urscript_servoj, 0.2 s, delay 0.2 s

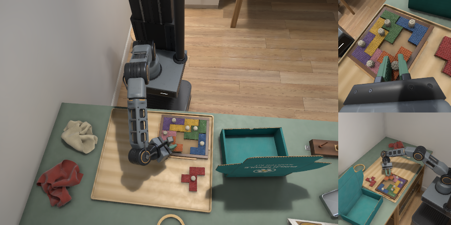R joints -15 51 64 -140 -96 -130, 520 251 76, -57 51 -65, 67 74 0, 19. Torso joints 373. Base. Camera 806 371 1066, -41 -15 -90, -23 97 -6
servoj([-0.2662, 0.8926, 1.1111, -2.4369, -1.6728, -2.2669])
rq_move(203)
set_torso([0.373])
set_base([0.000, 0.000, 0.0000])

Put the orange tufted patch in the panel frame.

servoj([-0.2649, 0.8985, 1.1165, -2.4379, -1.6632, -2.2739])
rq_move(254)
